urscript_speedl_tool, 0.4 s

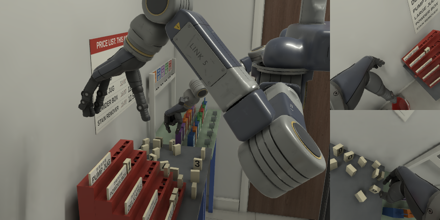R 35 519 1366, 0 100 0, -87 1 50, 11, tips 15 28 124, 15 65 126, 6 43 74, -10 40 66, -21 39 59. L -93 199 629, 0 100 0, 92 0 -39, 96, tips 15 12 123, 21 -106 124, 4 -106 125, -13 -107 122, -28 -104 102. Base. Camera 610, 0 30 96, 100 0 0

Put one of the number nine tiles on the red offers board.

speedl(in_tool([0.002, 0.000, 0.018, 0.00, 0.00, 0.00]), a=5) # right
rq_move(227) # right
set_thumb([0.000, 0.000, 0.000]) # right
set_index([0.000, 0.000, 0.000]) # right
set_middle([0.000, 0.000, 0.000]) # right
set_ring([0.000, 0.000, 0.000]) # right
set_little([0.000, 0.000, 0.000]) # right
speedl(in_tool([0.000, 0.000, 0.000, 0.00, 0.00, 0.00]), a=5) # left
rq_move(0) # left
set_thumb([0.000, 0.000, 0.000]) # left
set_index([0.000, 0.000, 0.000]) # left
set_middle([0.000, 0.000, 0.000]) # left
set_ring([0.000, 0.000, 0.000]) # left
set_little([0.000, 0.000, 0.000]) # left
set_base([0.000, 0.000, 0.000])
